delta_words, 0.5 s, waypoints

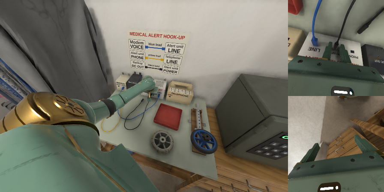R 451 636 -95, 0 100 0, -69 0 73, 110. L 58 552 620, 15 86 49, -95 0 30, 24. Base. Head 47 43. Camera 1411, 0 68 73, 100 0 0

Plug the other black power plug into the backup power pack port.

R right 0 L left 50 up 7 near 27 cw 5 open 4 B500500500
